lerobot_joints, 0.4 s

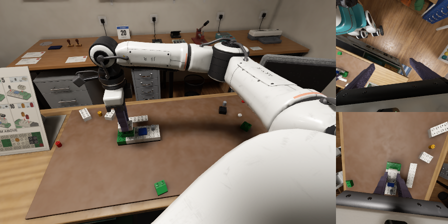R joints 83 38 -81 87 -96 94 -7, 516 -206 954, -1 0 -100, 83 -56 -1, 30. L joints 2 132 25 95 137 -106 21, 332 376 1275, 0 0 -100, 0 100 0, 128. Torso joints 398. Base. Head -43 43. Camera 131 -56 1372, 54 -50 -68, -68 -73 0
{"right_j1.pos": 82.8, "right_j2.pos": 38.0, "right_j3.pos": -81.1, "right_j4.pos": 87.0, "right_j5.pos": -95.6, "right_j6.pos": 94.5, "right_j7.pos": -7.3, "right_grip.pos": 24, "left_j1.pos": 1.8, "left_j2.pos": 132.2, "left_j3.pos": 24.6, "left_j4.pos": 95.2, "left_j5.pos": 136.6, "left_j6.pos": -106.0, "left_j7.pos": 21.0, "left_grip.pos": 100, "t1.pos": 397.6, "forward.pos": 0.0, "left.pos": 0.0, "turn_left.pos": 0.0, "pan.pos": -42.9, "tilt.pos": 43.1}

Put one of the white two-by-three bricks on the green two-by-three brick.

{"right_j1.pos": 82.3, "right_j2.pos": 38.1, "right_j3.pos": -81.4, "right_j4.pos": 86.6, "right_j5.pos": -96.3, "right_j6.pos": 93.7, "right_j7.pos": -7.9, "right_grip.pos": 0, "left_j1.pos": 1.8, "left_j2.pos": 132.2, "left_j3.pos": 24.6, "left_j4.pos": 95.1, "left_j5.pos": 136.6, "left_j6.pos": -106.0, "left_j7.pos": 21.0, "left_grip.pos": 100, "t1.pos": 397.6, "forward.pos": 0.0, "left.pos": 0.0, "turn_left.pos": 0.0, "pan.pos": -42.8, "tilt.pos": 43.1}
